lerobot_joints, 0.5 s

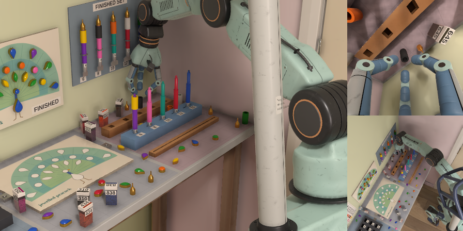R joints 1 50 51 7 61 -40, 676 7 64, 13 9 -99, 80 58 16, 28, tips 0 -22 146, 19 11 146, -19 11 146. Torso joints 209. Camera -739 886 733, 74 -53 -41, -57 -82 2
{"j1.pos": 1.4, "j2.pos": 50.1, "j3.pos": 51.5, "j4.pos": 6.7, "j5.pos": 60.7, "j6.pos": -40.0, "grip.pos": 20, "thumb_x.pos": 0.0, "thumb_y.pos": -22.5, "thumb_z.pos": 146.1, "index_x.pos": 19.1, "index_y.pos": 10.7, "index_z.pos": 146.1, "middle_x.pos": -19.2, "middle_y.pos": 11.0, "middle_z.pos": 146.2, "t1.pos": 208.7}

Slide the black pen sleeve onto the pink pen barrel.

{"j1.pos": 1.5, "j2.pos": 51.4, "j3.pos": 50.8, "j4.pos": 6.8, "j5.pos": 59.9, "j6.pos": -40.0, "grip.pos": 20, "thumb_x.pos": 0.0, "thumb_y.pos": -23.2, "thumb_z.pos": 146.2, "index_x.pos": 19.2, "index_y.pos": 10.8, "index_z.pos": 146.1, "middle_x.pos": -19.2, "middle_y.pos": 11.1, "middle_z.pos": 146.1, "t1.pos": 208.8}
